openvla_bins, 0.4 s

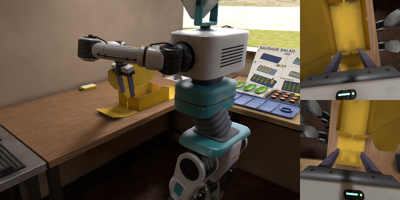R 123 -148 1613, -19 97 16, -72 -25 65, 88. L -122 -40 1395, 13 85 51, 72 27 -64, 70. Base. Camera 550, 0 -93 -36

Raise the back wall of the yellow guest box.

172 129 182 131 129 127 175 128 128 128 128 128 128 171 128 128 128
